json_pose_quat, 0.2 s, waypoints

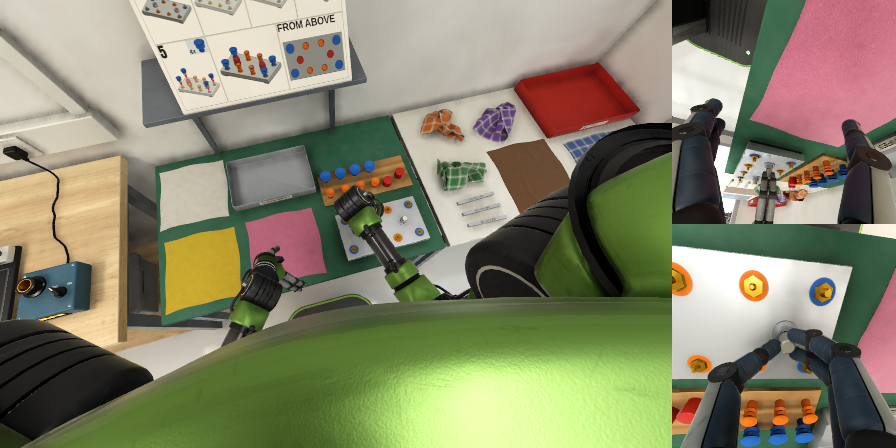R 374 -184 869, -2 8 -100, -18 98 8, 6, tips 0 -11 145, 12 12 146, -12 12 146. L 300 83 882, 12 -32 -94, 94 35 0, 126, tips 0 75 145, 12 -74 147, -12 -74 147. Base. Head -15 69. Camera 85 -14 1730, 35 -9 -93, -26 -97 0
{"right": {"position": [0.374, -0.184, 0.869], "rotation": [0.004, 0.092, -0.995, -0.042], "gripper": 0.006, "thumb": [0.000, -0.011, 0.145], "index": [0.012, 0.012, 0.146], "middle": [-0.012, 0.012, 0.146]}, "left": {"position": [0.300, 0.083, 0.882], "rotation": [0.145, 0.563, 0.808, -0.099], "gripper": 0.126, "thumb": [0.000, 0.075, 0.145], "index": [0.012, -0.074, 0.147], "middle": [-0.012, -0.074, 0.147]}, "base": [0.000, 0.000, 0.000], "head": [-0.260, 1.199]}

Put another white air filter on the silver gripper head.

{"right": {"position": [0.373, -0.184, 0.864], "rotation": [0.002, 0.092, -0.995, -0.046], "gripper": 0.000, "thumb": [0.000, -0.002, 0.142], "index": [0.012, 0.004, 0.144], "middle": [-0.012, 0.005, 0.143]}, "left": {"position": [0.300, 0.083, 0.883], "rotation": [0.144, 0.556, 0.812, -0.101]}, "base": [0.000, 0.000, -0.002]}
